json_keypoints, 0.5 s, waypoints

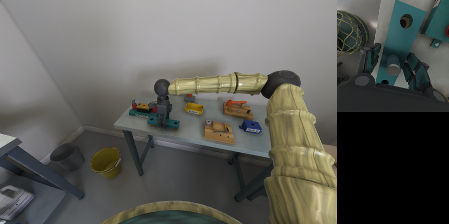R 657 -34 900, 0 0 -100, 94 -33 0, 68. Camera 136 -10 1384, 78 -8 -62, -10 -99 0
{"arm": {"points": [656.6, -34.4, 1019.6, 615.2, -19.8, 899.6, 698.1, -48.9, 899.6]}}

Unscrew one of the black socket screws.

{"arm": {"points": [662.4, -30.4, 1100.9, 623.6, -10.1, 980.9, 701.8, -50.0, 980.9]}}
